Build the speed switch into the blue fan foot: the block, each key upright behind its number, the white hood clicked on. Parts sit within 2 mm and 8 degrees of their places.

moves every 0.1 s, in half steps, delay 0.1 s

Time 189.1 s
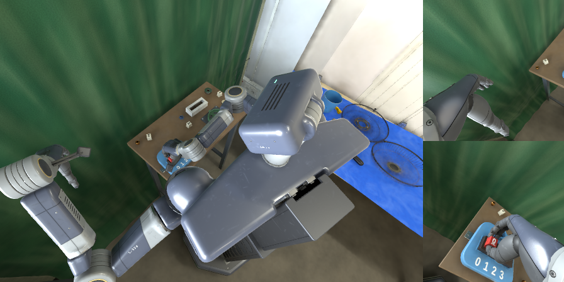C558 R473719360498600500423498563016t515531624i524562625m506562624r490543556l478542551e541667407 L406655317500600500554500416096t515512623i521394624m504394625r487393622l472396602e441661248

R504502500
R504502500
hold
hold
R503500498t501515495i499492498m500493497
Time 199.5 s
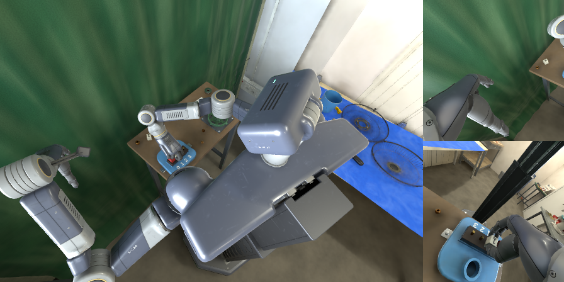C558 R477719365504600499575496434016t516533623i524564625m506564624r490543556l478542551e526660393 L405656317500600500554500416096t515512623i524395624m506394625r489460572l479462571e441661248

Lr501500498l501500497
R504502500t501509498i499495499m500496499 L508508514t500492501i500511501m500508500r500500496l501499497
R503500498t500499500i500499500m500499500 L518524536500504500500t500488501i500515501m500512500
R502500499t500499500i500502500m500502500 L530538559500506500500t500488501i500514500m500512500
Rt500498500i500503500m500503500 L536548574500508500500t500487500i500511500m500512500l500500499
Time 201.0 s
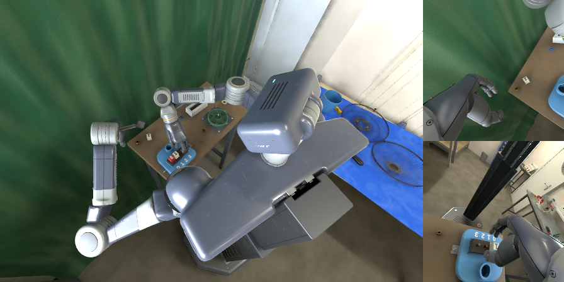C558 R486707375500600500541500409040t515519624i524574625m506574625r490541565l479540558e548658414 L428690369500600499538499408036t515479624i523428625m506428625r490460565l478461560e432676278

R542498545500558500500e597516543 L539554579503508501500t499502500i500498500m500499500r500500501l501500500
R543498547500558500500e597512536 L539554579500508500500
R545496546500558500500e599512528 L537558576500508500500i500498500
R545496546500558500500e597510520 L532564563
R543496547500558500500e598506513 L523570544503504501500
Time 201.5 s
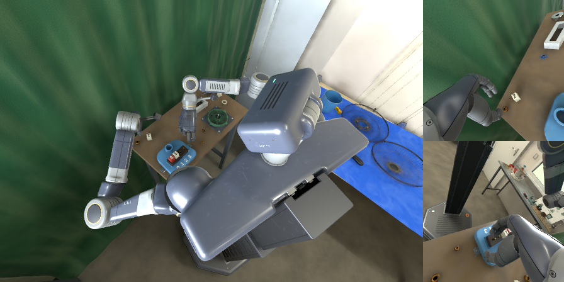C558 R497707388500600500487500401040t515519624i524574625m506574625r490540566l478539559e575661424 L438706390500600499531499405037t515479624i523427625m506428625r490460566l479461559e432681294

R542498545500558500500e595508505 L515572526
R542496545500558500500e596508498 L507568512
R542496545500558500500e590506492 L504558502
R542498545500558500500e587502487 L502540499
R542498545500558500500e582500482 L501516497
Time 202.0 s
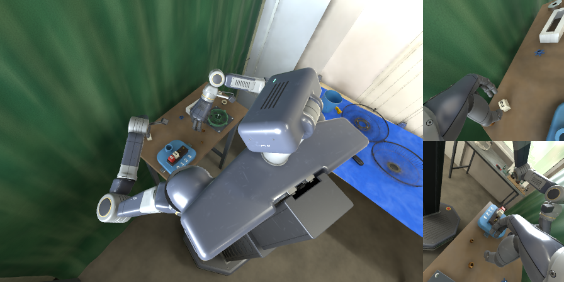C558 R509706401500600500436500423040t515519624i524574625m506574625r490540566l478539559e602662423 L441724396500600500530500405037t515479624i524427625m506428625r490460566l479461559e437689294

R543496547500558500500e578496478 L501502497
R543496547500558500500e576494475
R542496545500558500500e570490473
R542498545500558500500
R540498546500558500500
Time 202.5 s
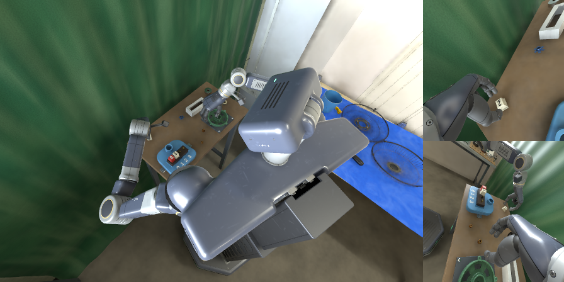C558 R519705413500600500407500464040t515519624i524574625m506574625r490540566l478539559e619661417 L441725396500600500530500405037t515479624i524428625m506428625r490460566l479461559e437689294

R540496546500558500500
R542496545502558499500e545480474
R541496543502558499500e535480477
R541496543500558500500e529484479
R540498546500558500500e524490482
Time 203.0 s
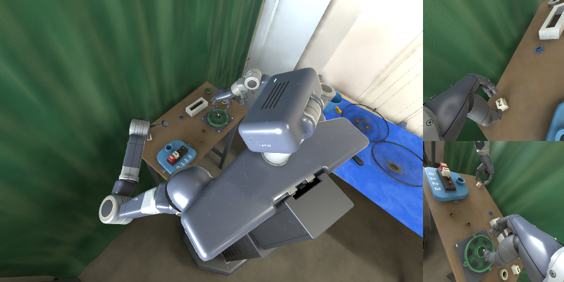C558 R530705426500600500402500519040t515519624i524574625m506574625r490540566l478539559e633658409 L441725396500600500530500405037t515479624i524428625m506428625r490460566l479461559e437689294

R540498546500558500500e517494486
R542496545500558500500e512494489
R542496545500558500500e508494493
R542496545500558500500
R539496544500558500500
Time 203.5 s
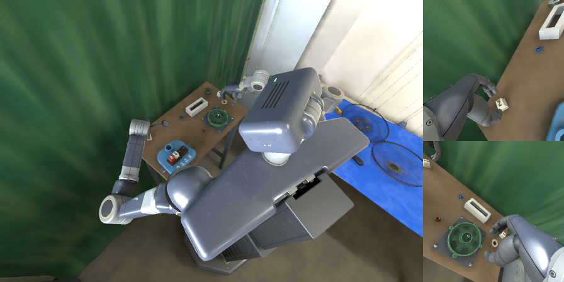C558 R543704441500600500430500571040t515519624i524574625m506574625r490540566l478539559e639656405 L441725396500600500530500405037t515479624i524428625m506428625r490460566l479461559e437689294

R539496544500560500500
R540496546500560500500e488498511
R540496546500558500500e481494515
R539496544501556497500e479498519
R537498541502554499500e479498519
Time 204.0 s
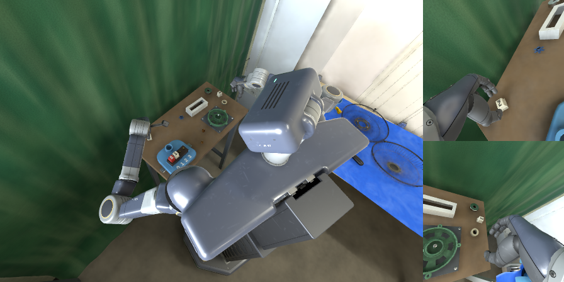C558 R554703454500600500479500598040t515519624i524574625m506574625r490540566l478539559e636656407 L441725396500600500530500405037t515479624i524428625m506428625r490460566l479461559e437689294

R534498536500548500500e482494517
R529496530500540500500e481496515
R521496520502528499500
hold
R502500499500502500500
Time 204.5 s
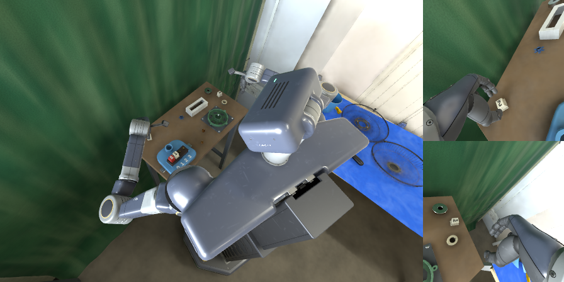C558 R561703462500600500515500599040t515519624i524574625m506574625r490540566l478539559e632655410 L441725396500600500530500405037t515479624i524428625m506428625r490460566l479461559e437689294

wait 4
R498498497 L501498497
hold
hold
hold
L501512497t501497500i500501500m500501500
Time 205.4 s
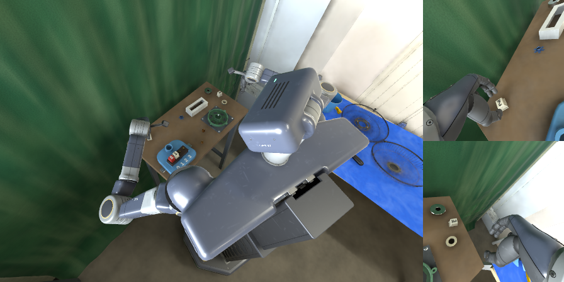C558 R561703462500600500515500599040t515519624i524574625m506574625r490540566l478539559e632655410 L441725396500600500530500405037t515479624i524428625m506428625r490460566l479461559e437689294

L500526496498502501500t501487498i500506499m500505499r500500498l500500499
L500532496t501495500i500502500m500502500r500500499l499500500
L501528497t501486497i499507499m500507498r500500498l500500498
L502516499t499506501i500498501m500498501r500500501l500500501
hold
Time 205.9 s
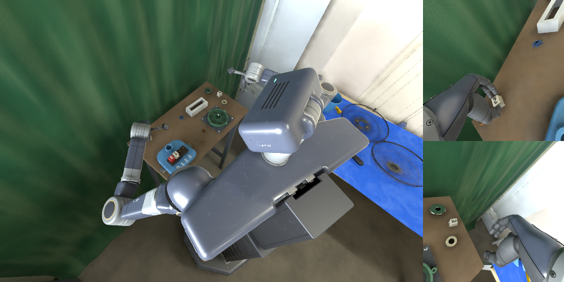C558 R561703462500600500515500599040t515519624i524574625m506574625r490540566l478539559e632655410 L441731396500600499529499404025t516471623i523431625m506431624r490460565l478461559e439692293

Lt499510502
Lt500504501
Lt500496500i500505500m500504500
L502500499t500488500i500511500m500512500
L501500502502498499500t501493499i500503499m500502499l501500499
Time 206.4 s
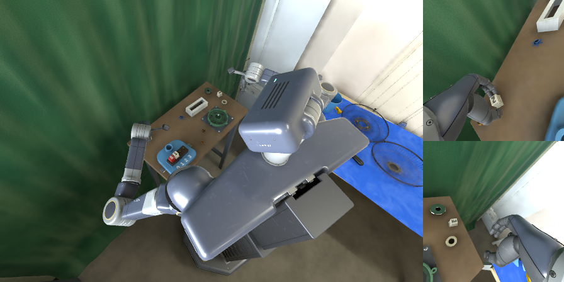C558 R561703462500600500515500599040t515519624i524574625m506574625r490540566l478539559e632655410 L441732396500600499529500404029t515475624i524432626m506431625r490460566l478461560e440692293

Lt500498500i500503500m500502500l501500500
Lt500497499i500504499m500502499
L501500497t501489497i499509498m500508498r500500498l500500498
L501494497t502481494i499512497m500511497r500500497
L501468497t503479493m500510497l501500497
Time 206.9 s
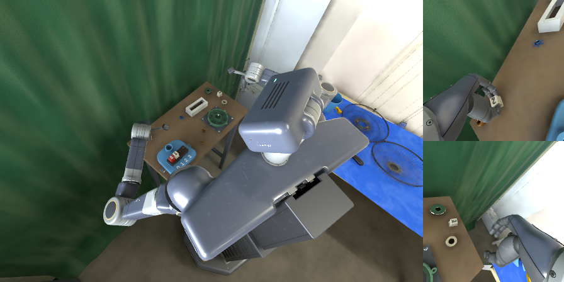C558 R561703462500600500515500599040t515519624i524574625m506574625r490540566l478539559e632655410 L441732396500600500530500405017t515470624i524438625m506437625r490460565l479461559e440692293

L502436496500502500500i498510497r500500497l501499497
L509414495501512502500t502479493m499509496r500500497e470458508
L515408489500524500500l500500498
L522428483500540500500i499511496r500500497l500500498
L529454479500554500500
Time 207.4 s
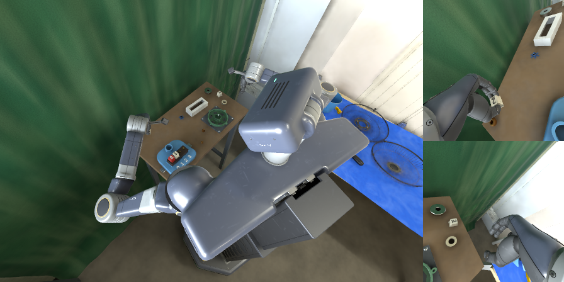C558 R561703462500600500515500599040t515519624i524574625m506574625r490540566l478539559e632655410 L443713395500600500517500401016t515469624i523438626m506438625r490460561l479460555e433683294

L531474478499558498500r500499497l500499498
L532484479499558498500
L534492478500558500500
L533496477500558500500i498510497r500499498l500499498e495492503
L533498477500560500500e494490510
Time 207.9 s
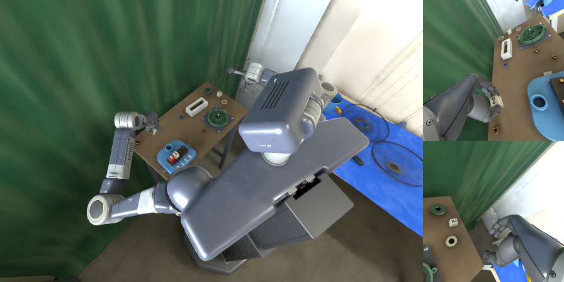C558 R561703462500600500515500599040t515519624i524574625m506574625r490540566l478539559e632655410 L451708390500600500468500405016t515469624i524439625m506438625r490459558l479459553e432680293

L534500478500560500500e496494516
L532500479500558500500r499498499e497494523
L531500478499558498500e497492527
L533500477499558498500e497492527
L534500478500558500500
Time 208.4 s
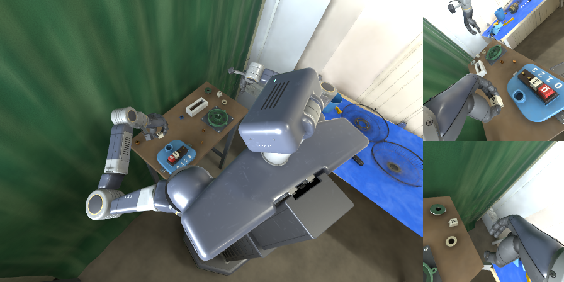C558 R561703462500600500515500599040t515519624i524574625m506574625r490540566l478539559e632655410 L461708383500600500419500441016t515469624i524439626m506438625r490457556l478458551e431678298

L534498478500558500500
L533498477500560500500
L533500477500558500500
L534500478500558500500e501486541
L534498478500558500500e500480544
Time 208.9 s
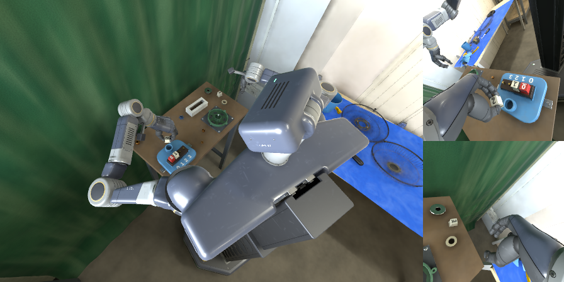C558 R561703462500600500515500599040t515519624i524574625m506574625r490540566l478539559e632655410 L469708378500600500401500487016t515469624i524439626m506438625r490457556l478458551e431676306

L533500477498558501500e502480543
L531500478498558501500e497466543
L531502478500558500500e495452542
L531510478500554500500e500460539
L530520480500548500500e504466539
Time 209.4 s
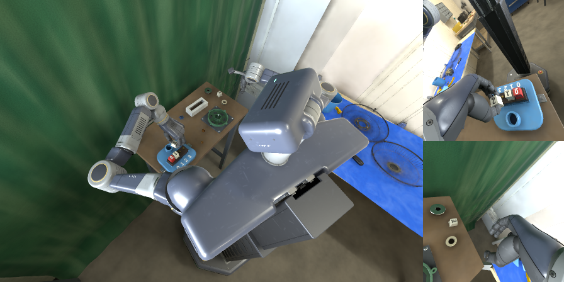C558 R561703462500600500515500599040t515519624i524574625m506574625r490540566l478539559e632656410 L478708373500600500409500542016t515469624i524439626m506438625r490457556l478458551e430668317

L520530486500532500500e503476526
L507536492500516500500e504492514
L500524496
hold
hold
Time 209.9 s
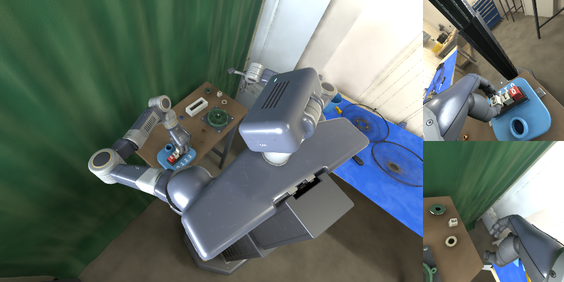C558 R561703462500600500515500599040t515519624i524574625m506574625r490540566l478539559e632656410 L482715370500600500424500564016t515469624i524439626m506438625r490457556l478458551e431663322

hold
L503500498501496497500
L505502497500492496500
L502506496
L501510497
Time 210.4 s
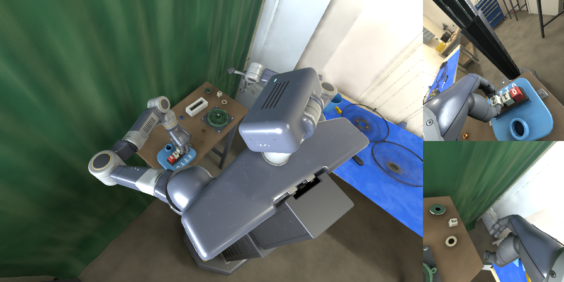C558 R561703462500600500515500599040t515519624i524574625m506574625r490540566l478539559e632655410 L483716370502600500421502562016t515469624i524439626m506438625r490457556l478458551e431664321

L499514498500498500500
L501516497
L501524497t503480493i498511496
L499532498
L501526497
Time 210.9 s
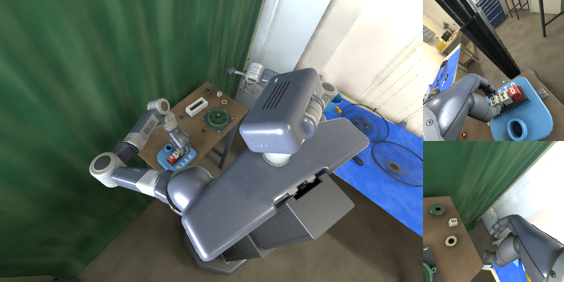C558 R561703462500600500515500599040t515519624i524574625m506574625r490540566l478539559e632655410 L483719370502600500421502561015t515469624i524440625m506438624r490457556l478458551e431667321

L501514497
L499508498
L499502498
L499500498
hold
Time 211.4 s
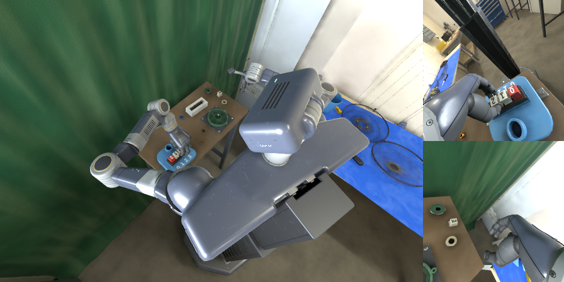C558 R561703462500600500515500599040t515519624i524574625m506574625r490540566l478539559e632656410 L483719370502600500421502561016t515469624i524439625m506438624r490457556l478458551e431667321

hold
R487500505500512500500t500501500m500499500 L501500497t502484496i499508498m500507498
R470504513500524500500t500506499i500498500m500497499r500500499 Lt500495499i500503499m500502499
R456508521499530498500t500501500i500501500m500499500r499500500 L499498498t500501500i500499500m500499500
R451508524499534498500t500506499i500497500m500497499r500500499 Lt500502500i500498500m500498500
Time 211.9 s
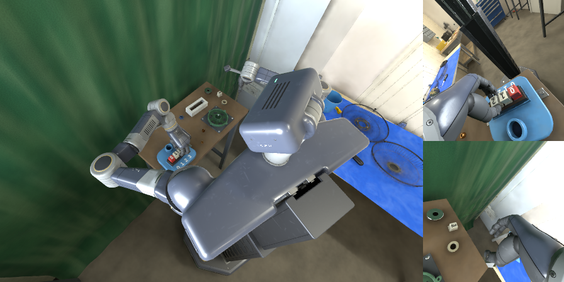C558 R555704465500600500530500595035t515523624i524573625m506572625r490540566l478539559e623656416 L483719370502600500421502561018t515471624i524438625m506437625r490457556l478458551e431667321

R451506524500536500500t500498500i500500501m500501500r500500501 Lt500503500i500497500m500497500
R451506524502538499500i500499500e415496533 L501492497t500504500i500496500m500496500
R451508524502538499500 L500468496501500502500t500509500i500489500m500490500r500502504l500501504e495478503
R451512524502536499500 L495444491501496502500t500507500r500501503l500501503e489466497
R451522524500536500500 L472446472501476502500r500502507l501502506
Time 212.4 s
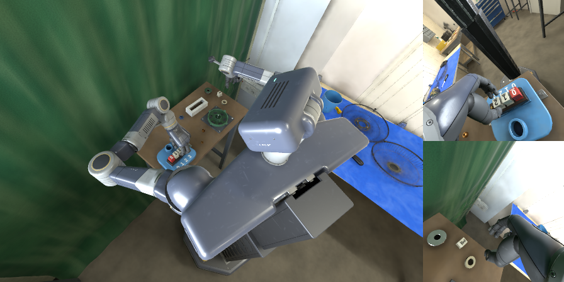C558 R542707473500600500561500579037t515521624i524572625m506573625r490540566l478539559e599657424 L482712369501600500420501560035t515479624i524429625m506428625r490458559l478459553e430663320

R455536522501536502500 L447460452499456503500r500500504l500500503
R464552514503528501500 L434476441500446500500i499499500r500500504l500500503
R477562509502518499500 L432486438500444500500r500500502l500500502e488502375
R490562506 L432492438500444500500r500500502e500502373
R499552503 L433492440500444500500e512502377
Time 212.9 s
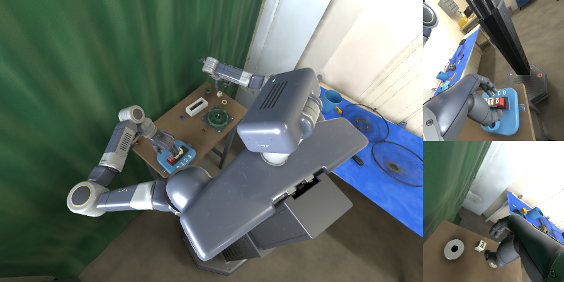C558 R533720477501600500577500564037t515521624i524572625m506573625r490540566l478539559e583662424 L466706356500600500402500521039t514480624i523426625m506426625r490459564l478460558e425662295

R504528500 L434492441500444500500r500500502l501500501e523502385
R503508498 L434492441500444500500m500499501e532504396
L433494440498444501500r500501501e538500402
L433494440498446501500l500501501e543500410
L434492441500446500500e546498420
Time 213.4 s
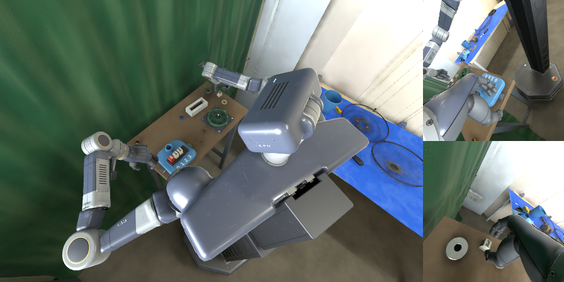C558 R533725477500600500577500564037t515521624i524572625m506573625r490540566l478539559e582665423 L446704338500600500407500463040t515480624i523426625m506425626r490459566l479461559e435663258

L436492445500446500500e546498432
L447494452498456501500
L462494466498468501500l501500500
L483496482500484500500
hold
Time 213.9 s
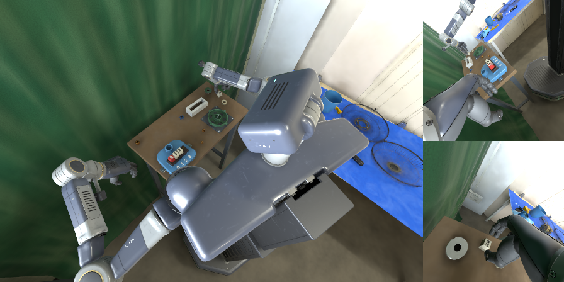C558 R533725477500600500577500564037t515521624i524572625m506573625r490540566l478539559e581665423 L433703328500600500426500433040t515480624i523426625m506425626r490460566l478461560e444663246

R502500499 L502500499
hold
R502502499t500502500i500498500m500498500
R503512498500502500500t500504500r500500499
R504524500t500502500r500500499
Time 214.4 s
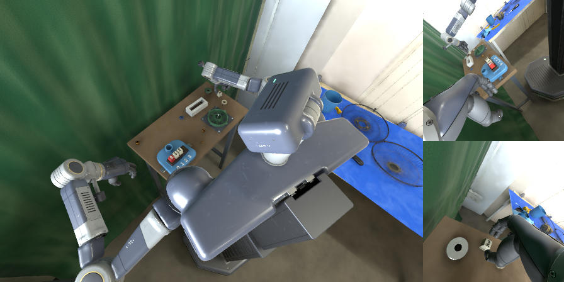C558 R533726477500600500577500564035t515522624i524572625m506572625r490540566l478539559e581665423 L433703327501600500426500433040t515480624i523426625m506425626r490460566l479461560e445664245

R503530501t500506500i500497500m500497500
R502528499501500502500t500499500i500501500m500501500
R503514498i500501500m500500501r500500501
hold
hold
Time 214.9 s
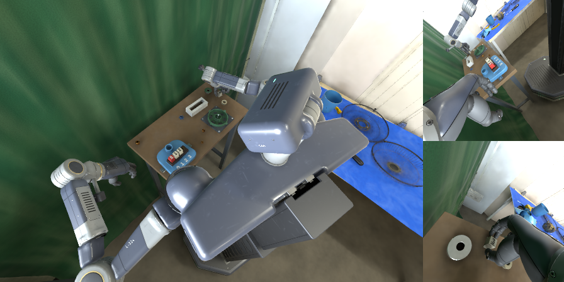C558 R533732477500600500578500563033t515524624i524571625m506571625r490540566l478539559e581668422 L433703327501600500426500433040t515480624i523426625m506425626r490460566l479461560e445664245

R502500499
hold
Rt500507500i500492500m500491499
R502502499t500511500i500489500m500489499
R503504501i500489500m500494499
Rt500503500i500495500m500495500
R502500499t501502499i499499499m500498499r500500499
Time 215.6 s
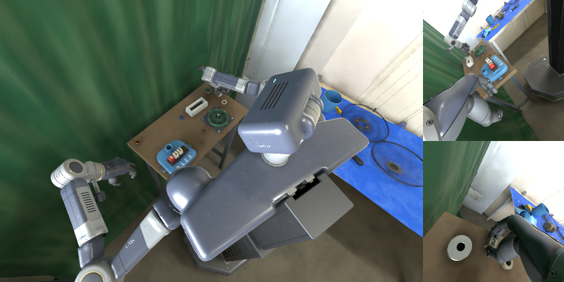C558 R533732477500600500578500563018t515529624i524562626m506563625r490540566l478539559e580669422 L433703327501600500426500433040t515480624i523426625m506425626r490460566l479461560e445663245

Rt502511497i499495498m499494498r500500497l501500498
R502484499t502519494i498492497m499492496
R502454499t502520493i499491497m499491496r500500497l501500497e505474509
R500424496500496500500t502520493i499489497m500490496r500500497e510460513
R497406488500494500500r500500497l501500498e511458512
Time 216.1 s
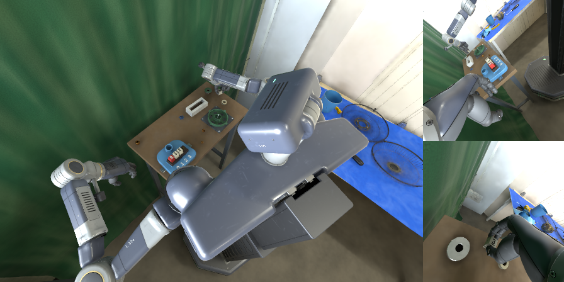C558 R533726477500600500577500563016t515531624i524562625m506561625r490540563l479539557e581666423 L433703328501600500426500433040t515480624i523426625m506425626r490460566l479461560e445664245

R489410469500486500500r500500497l500500498e517464509
R476432442500472500500r500500497l500500498e522474506
R466460421497462499500e520488502
R461482409497456499500r500501497l500501498e514496501
R459496406500454500500
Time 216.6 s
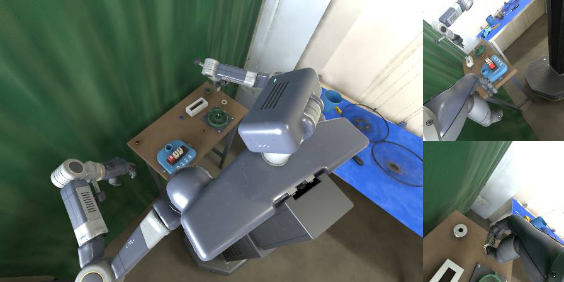C558 R525708460500600500556500583016t515531624i524562626m507561625r490540559l479540553e588658425 L433703327501600500426500433040t515480624i523426625m506425626r490460566l479461560e445664245

R457500405500454500500
R458500404500454500500r499501498l500501499
R458500404498452501500e488500500
R458500404498452501500e484498500
R458500404498454501500r500502499l500501499e477500500
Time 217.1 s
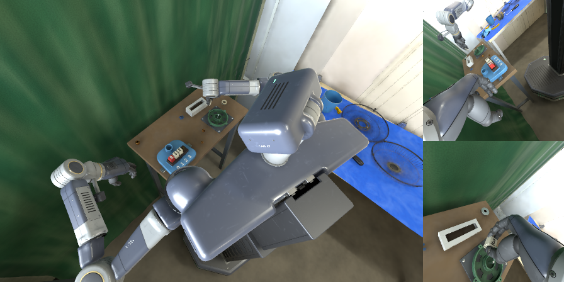C558 R513708434500600500514500599016t515531624i524562626m507561625r490542556l478541552e586659425 L433703327501600500426500433040t515480624i523426625m506425626r490460566l479461560e445663245

R457500405498454501500e469498499
R457500405500452500500e464500498
R458498404500454500500e459500496
R458498404498454501500e455498494
R459498406498454501500e454498492
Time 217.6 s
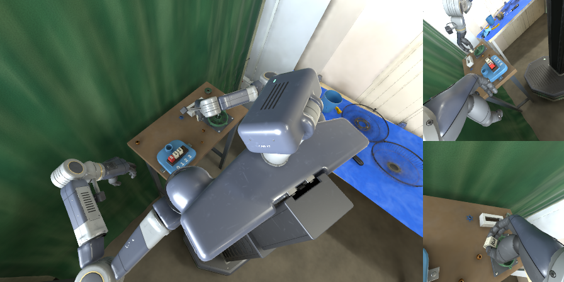C558 R502708410500600500475500597016t515531624i524562626m507561625r490543556l478542551e578659424 L433703327501600500426500433040t515480624i523426625m506425626r490460566l479461560e445663246

R459500406500454500500e448496491
R459500406500452500500e446498487
R457498405498452501500e447500484
R461504412498456501500e451502482
R468516424498462501500e457506481
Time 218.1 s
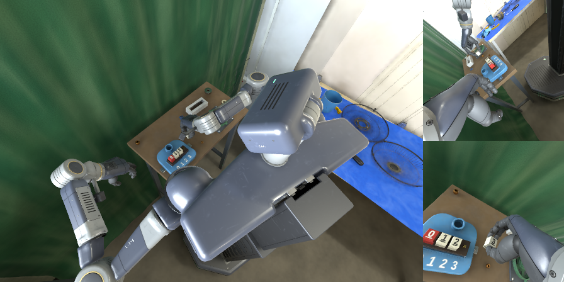C558 R490708384500600500435500576016t515531624i524562626m507561625r490543556l478542551e563658421 L433703327501600500426500433040t515480624i523426625m506425626r490460566l479461560e445664246

R478528446498474501500e470512485
R491536473500488500500
R500528493
R504514500
R503502501499500503500
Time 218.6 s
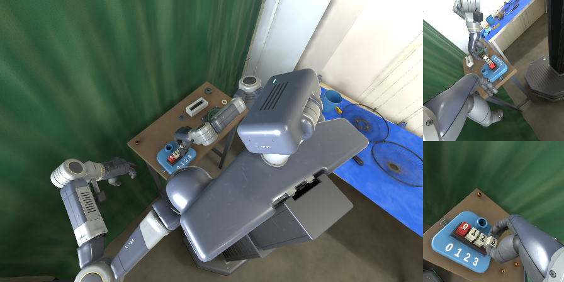C558 R486715374501600500424500564016t515531624i524562626m507561625r490543556l478542551e556661418 L433703327501600500426500433040t515480624i523426625m506425626r490460566l479461560e445664246

hold
R504498500500500500500
R504500500501498502500
R504500502502496503500
R505504504
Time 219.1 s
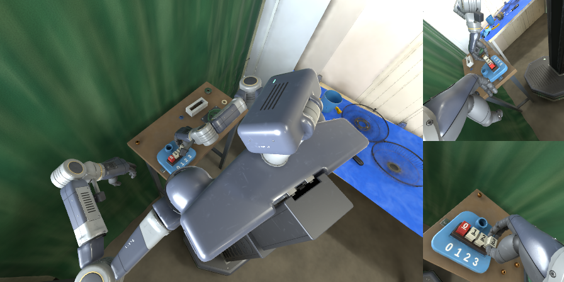C558 R486716375499600500423499563016t515531624i524562626m507561625r490543556l478542551e557662418 L433703327501600500426500433040t515480624i523426625m506425626r490460566l479461560e445664246

R504508502
R504510500499500503500
R503512498
R503520498
R502526499
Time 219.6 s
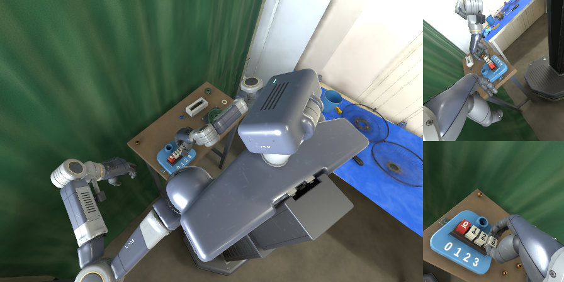C558 R486718375497600501422497563016t515531624i524561625m507561625r490543556l478542551e559664418 L433703327500600500426500433040t515480624i523426625m506425626r490460566l479461560e445663246

R504524500
R504518500
R504512500e497498499
R504504500
R504502500
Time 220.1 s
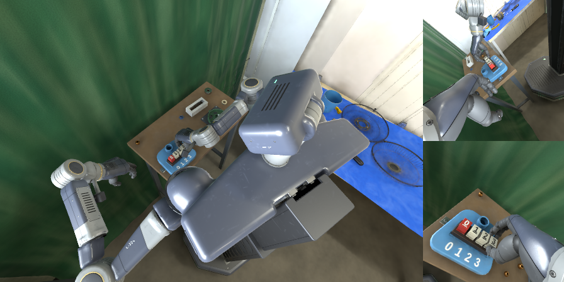C558 R486719375497600501422497563016t515531624i524561625m507561625r490543556l478542551e559664418 L433703327501600500426500433040t515480624i523426625m506425626r490460566l479461560e445664246

hold
hold
R504502500t501515495i498493497m499492497
R504500500t500505499i499497499m500497499
Rt500499500i500501500m500501500
Rt500498500i501502500m500502500
